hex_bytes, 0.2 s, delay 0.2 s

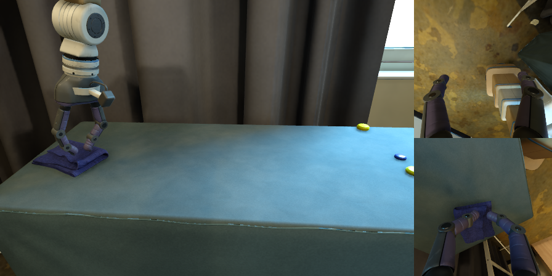R -260 262 517, -20 98 -3, -61 -15 -78, 13, tips 0 -15 146, 0 15 146. L -846 97 196, 0 100 0, 78 0 63, 126, tips 0 75 146, 0 -74 147. Camera 320, -1 44 90, 100 3 0

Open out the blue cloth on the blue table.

78B7B97B587C80B797E3B800800800800800800800800800800800800000800800800800800800
